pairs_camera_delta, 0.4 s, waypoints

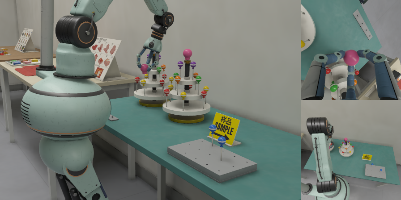R -26 -163 1763, -36 92 18, -74 -40 54, 33, tips 0 -24 146, 22 13 147, -21 12 146. Base. Camera 499, 0 -97 -24

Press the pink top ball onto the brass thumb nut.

position x=+36 y=-113 z=+85 rotation rx=+0.0 ry=+14.6 rz=+3.7 grip=-15 thumb thumb_x=+0 thumb_y=+15 thumb_z=-6 index index_x=-19 index_y=-11 index_z=-10 middle middle_x=+19 middle_y=-11 middle_z=-9
